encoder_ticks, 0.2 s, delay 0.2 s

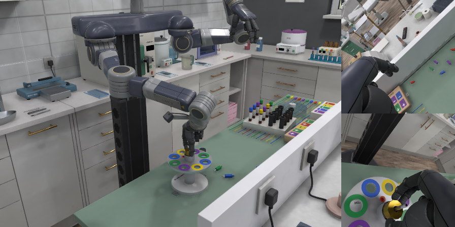R joints 9 81 -88 28 112 -108 -130, 539 -113 149, 0 1 -100, -89 46 0, 31, tips 15 23 125, 23 70 125, 6 69 125, -10 40 66, -22 39 59. L joints 59 99 -35 104 85 -115 41, 417 266 484, 0 0 -100, -100 0 0, 96, tips 15 12 123, 23 -106 124, 6 -106 125, -10 -40 67, -21 -39 60. Torso joints 702. Base. Camera 1278 -729 677, -75 54 -38, 59 80 -2
2147,2967,1042,2370,3323,825,563,31,15,23,125,23,70,125,6,69,125,-10,40,66,-22,39,59,2718,3176,1653,3227,3012,737,2514,96,15,12,123,23,-106,124,6,-106,125,-10,-40,67,-21,-39,60,702,0,0,2048

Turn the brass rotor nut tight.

2144,2966,1041,2368,3320,825,563,12,15,28,123,23,63,125,6,63,124,-10,40,66,-21,39,59,2717,3176,1652,3226,3011,738,2514,96,15,12,123,23,-106,124,5,-106,125,-10,-41,67,-21,-39,61,702,0,0,2048
